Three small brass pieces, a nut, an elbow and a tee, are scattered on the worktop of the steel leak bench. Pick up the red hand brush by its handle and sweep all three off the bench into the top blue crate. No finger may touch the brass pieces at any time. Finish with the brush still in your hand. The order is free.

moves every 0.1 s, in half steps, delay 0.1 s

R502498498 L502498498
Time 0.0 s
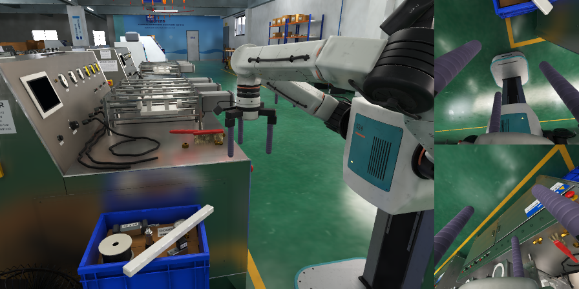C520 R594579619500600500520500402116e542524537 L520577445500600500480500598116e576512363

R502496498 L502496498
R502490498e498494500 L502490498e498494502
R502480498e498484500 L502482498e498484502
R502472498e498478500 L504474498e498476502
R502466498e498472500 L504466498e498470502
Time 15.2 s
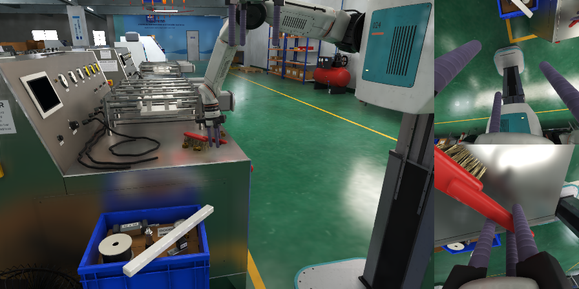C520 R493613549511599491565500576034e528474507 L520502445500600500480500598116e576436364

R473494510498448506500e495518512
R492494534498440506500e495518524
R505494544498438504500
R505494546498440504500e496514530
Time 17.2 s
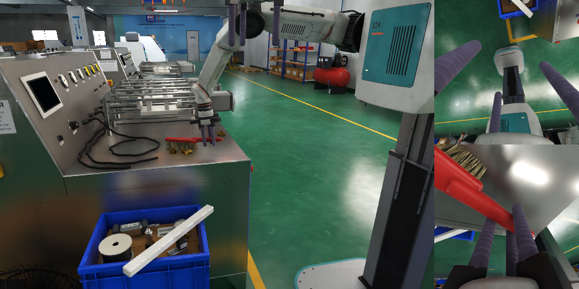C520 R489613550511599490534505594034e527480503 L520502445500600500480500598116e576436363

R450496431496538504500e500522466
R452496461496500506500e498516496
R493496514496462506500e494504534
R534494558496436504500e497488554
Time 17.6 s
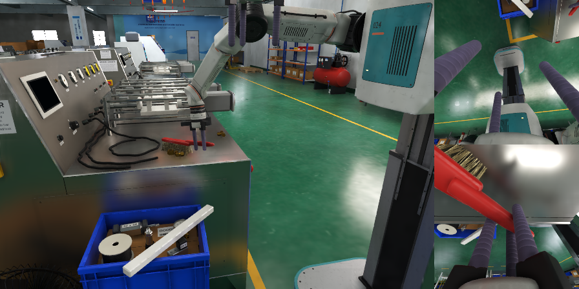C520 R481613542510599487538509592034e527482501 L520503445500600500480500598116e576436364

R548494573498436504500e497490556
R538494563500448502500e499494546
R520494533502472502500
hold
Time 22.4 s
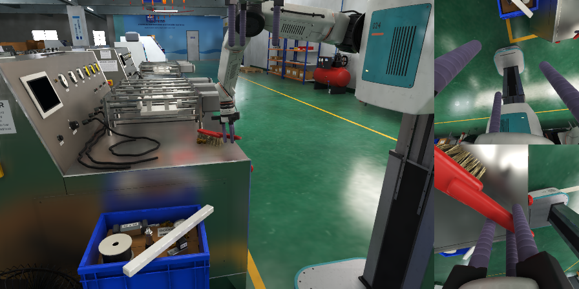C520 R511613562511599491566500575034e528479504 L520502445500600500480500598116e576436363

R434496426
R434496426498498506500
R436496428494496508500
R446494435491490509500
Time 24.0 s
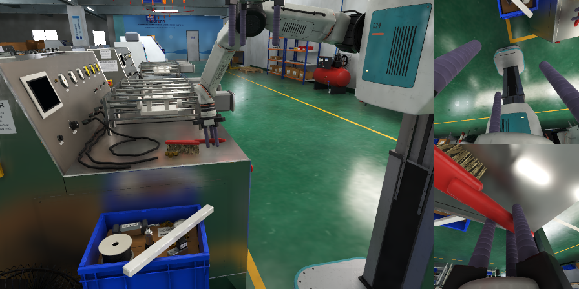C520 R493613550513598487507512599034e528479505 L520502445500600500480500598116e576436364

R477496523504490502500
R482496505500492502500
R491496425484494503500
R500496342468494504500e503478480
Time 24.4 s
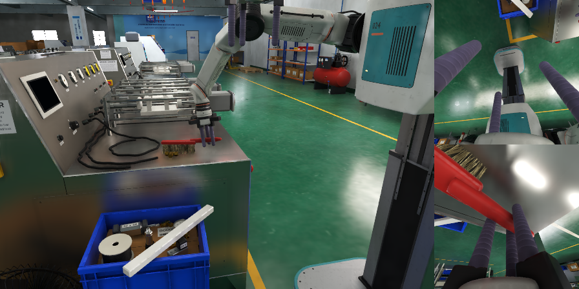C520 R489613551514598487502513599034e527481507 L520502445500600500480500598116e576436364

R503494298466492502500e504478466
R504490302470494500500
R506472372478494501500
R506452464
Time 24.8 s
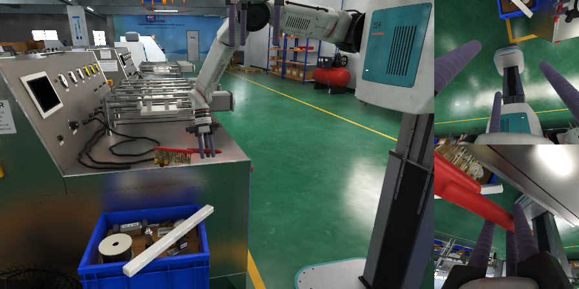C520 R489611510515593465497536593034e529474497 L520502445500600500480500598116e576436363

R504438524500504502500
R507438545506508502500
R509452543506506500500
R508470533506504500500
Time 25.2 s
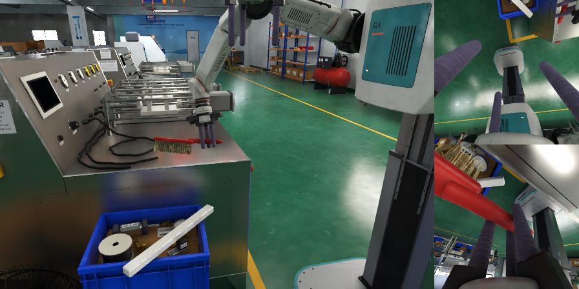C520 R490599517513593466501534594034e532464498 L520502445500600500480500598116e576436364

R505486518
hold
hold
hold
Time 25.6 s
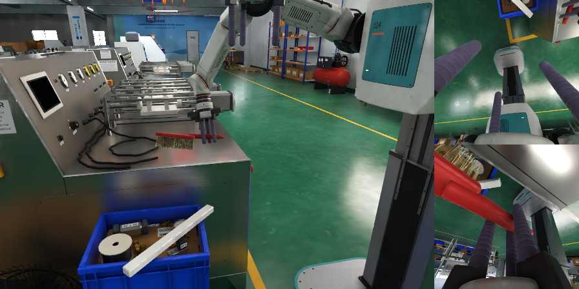C520 R491598520514594467502533595034e532464498 L520503445500600500480500598116e576436364

R506498526506510498500 L514498473
R512502557510520497500 L524498443
R519506581512528493500 L531498424
R522508598515534491500 L533498416
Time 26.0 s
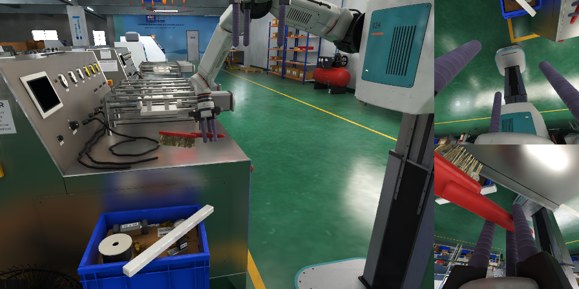C520 R493599531514595472516526595034e531466500 L524503435500600500480500598116e581437354

R521508606517536489500 L534498412
R521508610519536489500 L536498408
R523510606519534491500 L538498402
R522514596519532491500 L540498398
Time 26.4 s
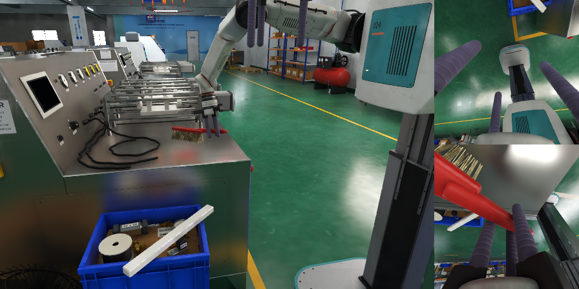C520 R497602555516596479544512589034e528474507 L531503415500600500480500598116e593439337

R516524569514524495500 L540498400
R509536541508514497500 L538498402
R505540516 L534498406
R502538504 L531498414
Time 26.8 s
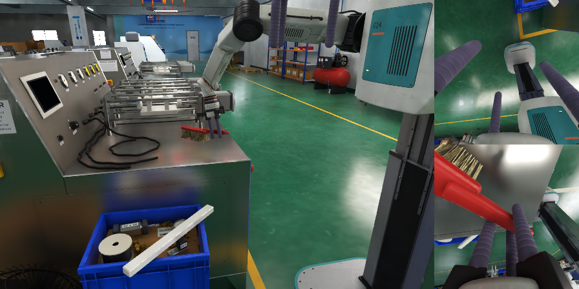C520 R500610566519597483555504583034e527484512 L539503394500600501480499598116e608443323

R500526498 L529498424
R502514498502500502530 L526498435
L516496463
L507498488
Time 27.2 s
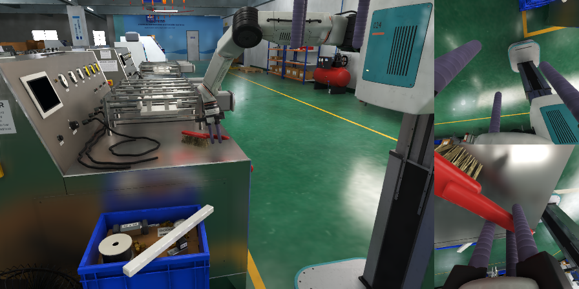C520 R500614565518597483555504583036e526488513 L544503381500600501480499598116e618447316

hold
L500498502
R502500500
R502494500
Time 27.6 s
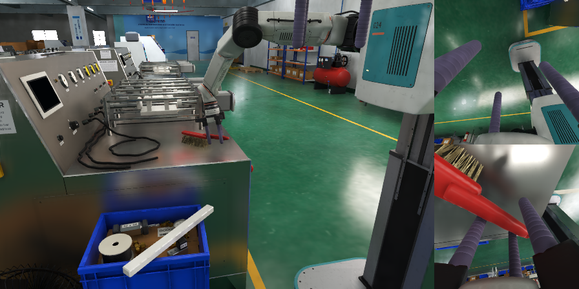C520 R499614566518597483555504583064e526487513 L543503381500600500480500598116e618447316

R500476502
R494454508
R489432511
R487422511
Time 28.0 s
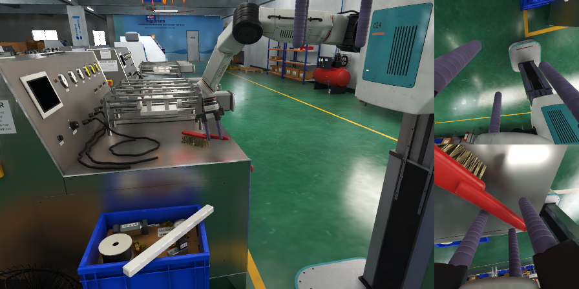C520 R498605567518597484555504583064e527482512 L543502381500600500480500598116e618447316

R489428509
R491444509
R498468506500500498500
hold
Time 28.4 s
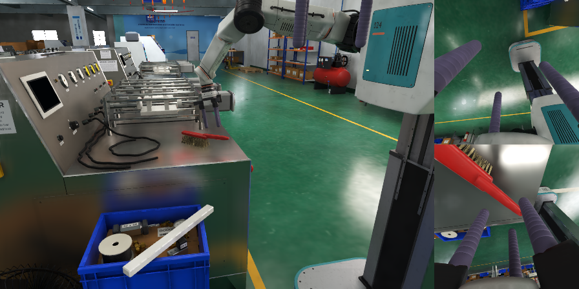C520 R496593569518597484555504583064e528475512 L544502381500600500480500598116e618447316

hold
hold
hold
L506498498
hold
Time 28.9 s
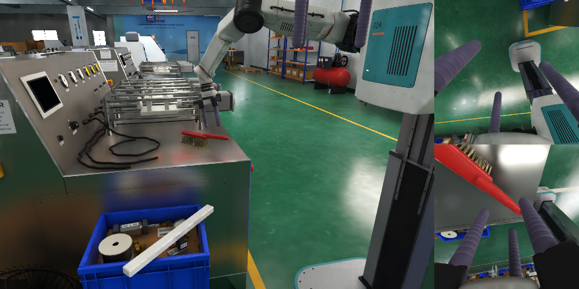C520 R496594569518597484555503583064e528475512 L543502381500600500480500598116e618447316

L504498498
hold
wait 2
R500498498
R496500496500500502500
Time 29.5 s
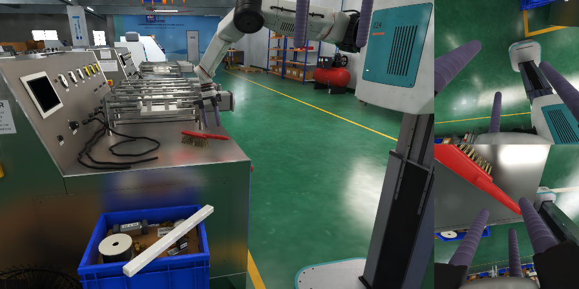C520 R496594569518597484555503583064e528475512 L544502381500600500480500598116e618447316

R491502491500498504500e500500504
R485504487500496506500
R479506481498496508500
R474508474497496510500
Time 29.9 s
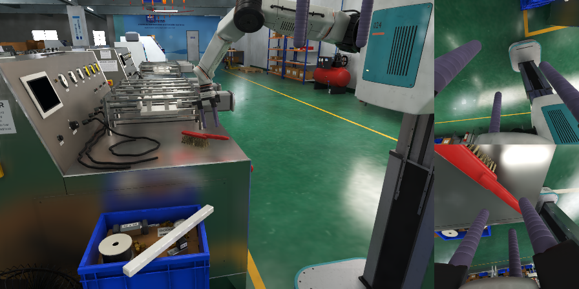C520 R493595567516597484554505584064e528475512 L544502381500600500480500598116e618447316

R468510472497496512500
R462510468497496514500
R458512461497496516500
R453512455497494518500e500498492
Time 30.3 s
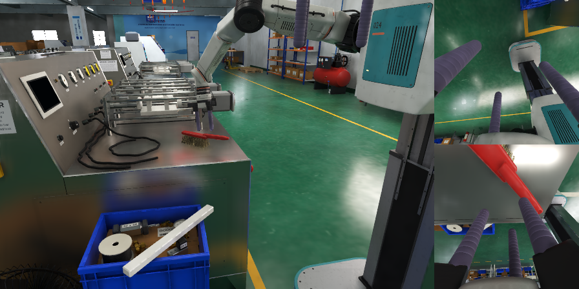C520 R486597561509598482551511586064e528475510 L544502381500600500480500598116e618447316

R447510451497494520500e500498494
R443510444497496520500e501500490
R440508438497496522500e501500486
R436506434497496524500e499502488
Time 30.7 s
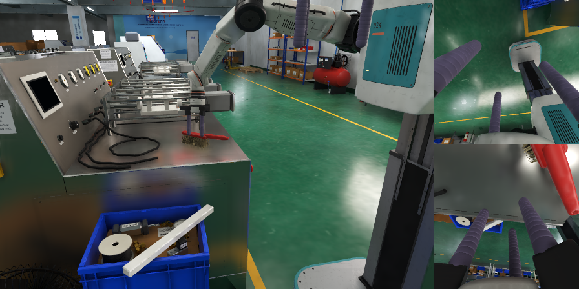C520 R472601548494598479544521587064e528474508 L544502381500600500480500598116e618447316

R434504430497498524500e499502490
R432500428495500524500 L504498500
R433496424495500524500
R433494418496500526500
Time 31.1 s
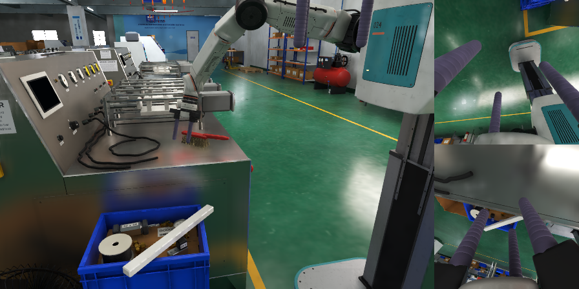C520 R457602533478594476538531587064e529473504 L544502381500600500480500598116e618447316

R431490414496504526500e501500484
R433486412495506524500e501500488
R437482412495506524500e501502484
R441480410495508524500e501502482
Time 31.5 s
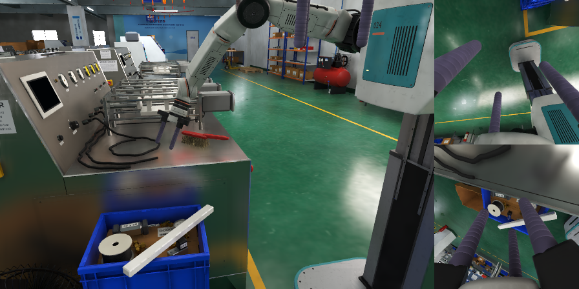C520 R442600513461588474534541585064e529472500 L544502380500600500480500598116e618447316

R446478408495510522500e503500482
R452474409495512518500e503500480
R459474411495514516500e503500480
R466474410493516514500e503502478
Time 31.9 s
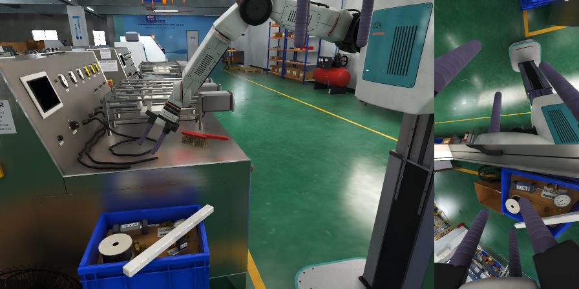C520 R430595493446580474534549580064e530471496 L544502380500600500480500598116e618447316

R474474410493516510500e503502476
R480474411496516508500e503502478
R489474415496516506500e503502476
R499478424498516502500e505500480
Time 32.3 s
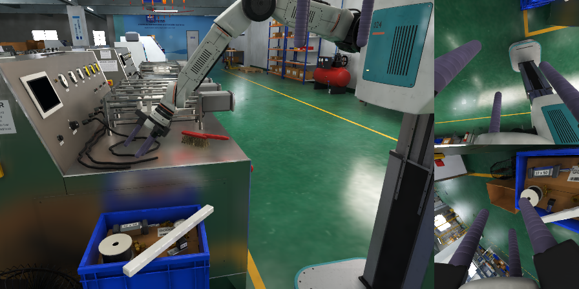C520 R424590473438575479541554574064e531470491 L544502380500600500480500598116e618447316

R502478436502514498500
R505482452506512496500
R508482470512510497500
R507482482516508497500e500504494
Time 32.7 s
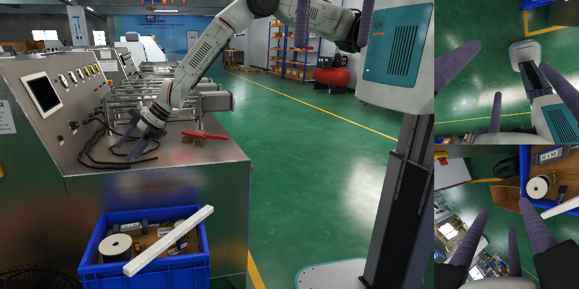C520 R424586460437577488549551571064e533468487 L544502380500600500480500598116e618447316

R506482492518506495500e498506500
R508480499518506495500e498506500
R506476504516506495500e500504498
R508474506514510493500
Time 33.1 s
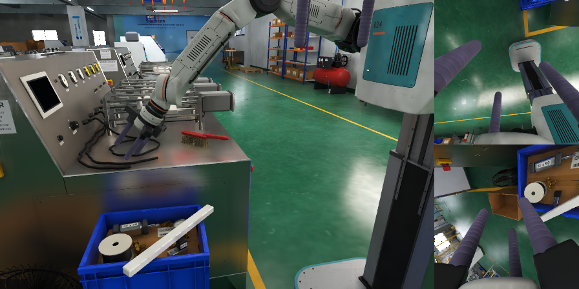C520 R425582458440580501554540574064e534467485 L544502380500600500480500598116e618447316

R507470508511514491500
R508468506505520490500
R508466506499526490500
R510468505493528490500e500506494
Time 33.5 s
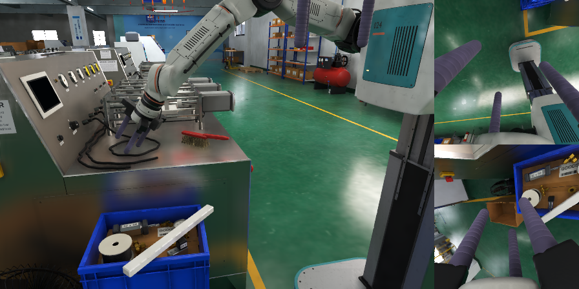C520 R426576459446583514566531569064e534466486 L544502380500600500480500598116e618447316

R510468503491526491500e500504492
R510470497489524491500e496508498
R512472493487522489500e496510500
R515474491487520489500e498508500
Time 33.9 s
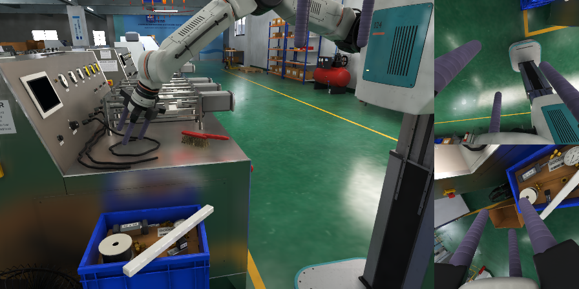C520 R427569458456588517580530552064e534465485 L544502380500600500480500598116e618447316

R517474489487520489500e498508500
R517472487487518487500e496510500
R517474485487516487500e496512498
R517476483489514489500
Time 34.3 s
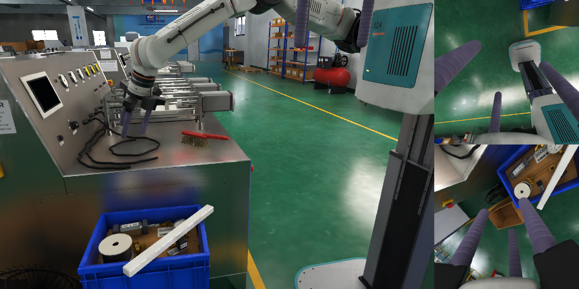C520 R430564455466593513589527537064e535464485 L544502380500600500480500598116e618447316

R517476481489512489500
R517474481487510489500e496510500
R517476483489510489500e498512496
R517478483489508491500e496510496
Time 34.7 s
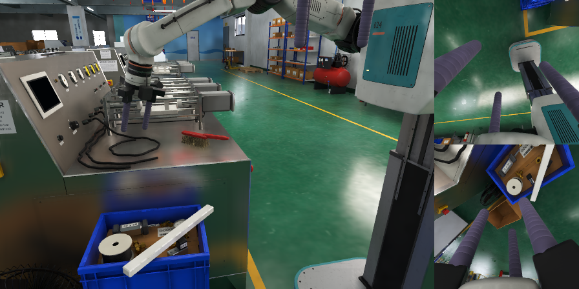C520 R434559451475596507594523526064e535463485 L544502380500600500480500598116e618447316

R517480483489506491500
R515478483491506491500
R513480485490506493500
R513484487492504494500
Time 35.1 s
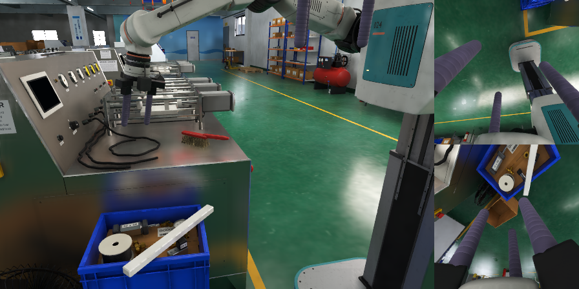C520 R437554446481598501596518520064e535463485 L544502380500600500480500598116e618447316

R511482489492504494500e499514492
R509484491494502496500
R508486493494502496500
R508490495
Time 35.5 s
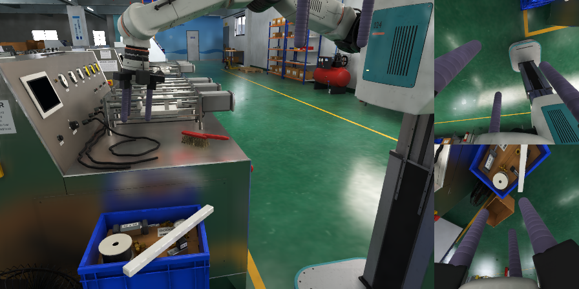C520 R438551443485599497597515517064e535463485 L544502380500600500480500598116e618447316

R508492499496502498500
R506494498
hold
hold
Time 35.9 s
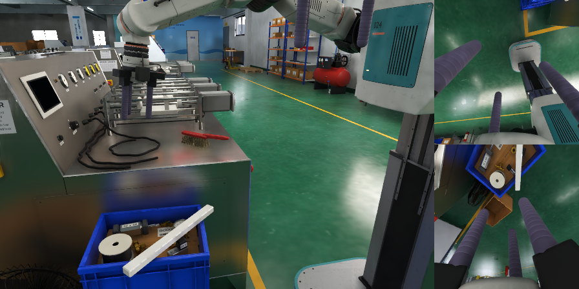C520 R439550442487599495598514515064e535463485 L544502380500600500480500598116e618447316

hold
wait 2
R506500506
hold
hold
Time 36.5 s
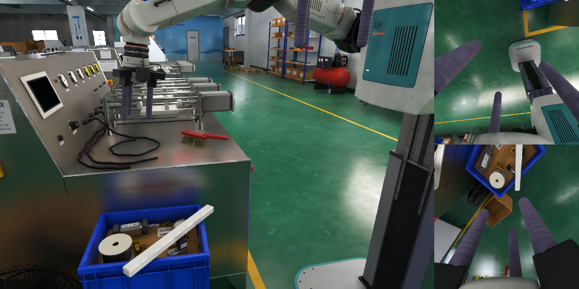C520 R439550442487599495598514515064e535462485 L544502380500600500480500598116e618447316

hold
hold
R504502504 L502502502
R504510504e496524496 L502510502e494512502
R504516504e496534496 L502518504e496520502
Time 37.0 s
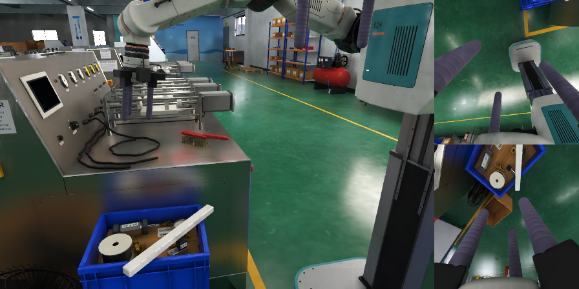C520 R439552443487599495598514515064e535463485 L544504380500600500480500598116e618448316

R504522502e496540496 L502522504e496526504
R502526502e496544496 L502526502e496530502
R504534502e496550498 L502532502e496536502
R504540502e496556498 L502540502e494540502
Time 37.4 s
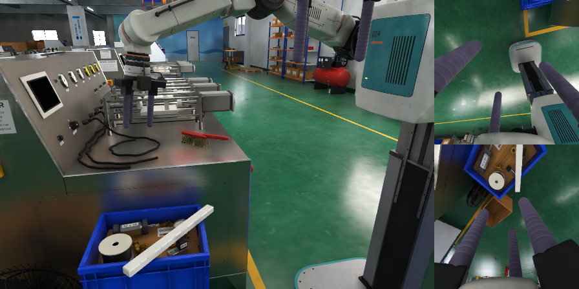C520 R439558442487599495598514515064e535470485 L544510380500600500480500598116e618455316

R502544502e494558498 L502546504e494544502
R502548502e494558498 L502550504e494544500
R504546504e494556498 L502546502e494544500
R504542504e496554498 L502542502e496542500
